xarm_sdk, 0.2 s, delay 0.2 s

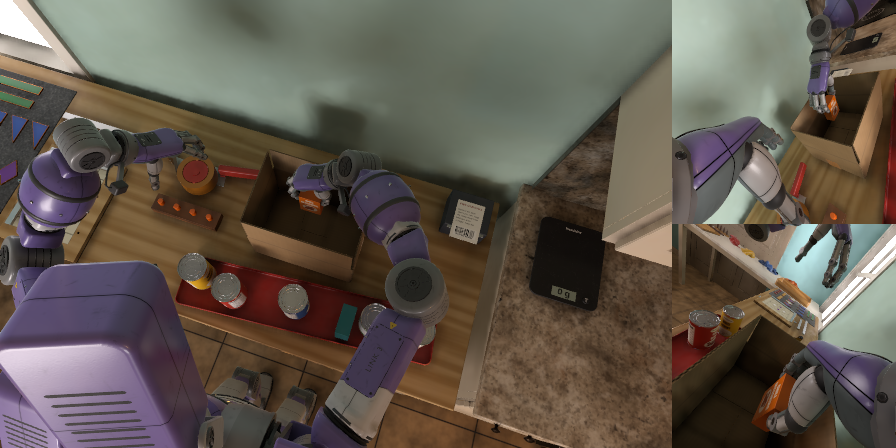R 521 1 231, 0 1 -100, 0 100 1, 49, tips 15 14 125, 20 78 125, 4 78 125, -13 72 122. L 441 261 369, 0 0 -100, -85 53 0, 96, tips 16 12 123, 21 -106 124, 4 -107 126, -13 -107 122. Base. Camera 135 -186 1219, 33 10 -94, 31 -95 1
right.set_servo_cartesian([521.0, 0.8, 231.0, 179.3, -0.2, 180.0])
right.set_gripper_position(438)
right.move_thumb(14.7, 13.8, 124.7)
right.move_index(20.4, 78.0, 125.5)
right.move_middle(3.6, 78.5, 125.5)
right.move_ring(-12.6, 71.8, 121.8)
left.set_servo_cartesian([440.5, 261.0, 369.0, 179.9, 0.1, -122.0])
left.set_gripper_position(850)
left.move_thumb(15.5, 11.8, 123.1)
left.move_index(21.0, -105.7, 124.2)
left.move_middle(4.1, -106.6, 125.5)
left.move_ring(-12.7, -107.2, 121.8)
base.move(0.0, 0.0, 0.0)

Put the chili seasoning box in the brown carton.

right.set_servo_cartesian([524.3, 0.8, 150.2, 179.4, -0.2, 180.0])
right.set_gripper_position(306)
right.move_thumb(15.1, 28.6, 122.8)
right.move_index(21.0, 68.7, 124.2)
right.move_middle(3.8, 73.3, 124.4)
left.set_servo_cartesian([440.8, 260.7, 367.9, 179.8, 0.0, -122.0])
left.move_thumb(15.4, 12.2, 123.5)
left.move_index(20.9, -105.8, 124.5)
left.move_middle(4.0, -106.6, 125.8)
left.move_ring(-12.7, -107.0, 121.9)
base.move(0.0, -0.1, 0.0)
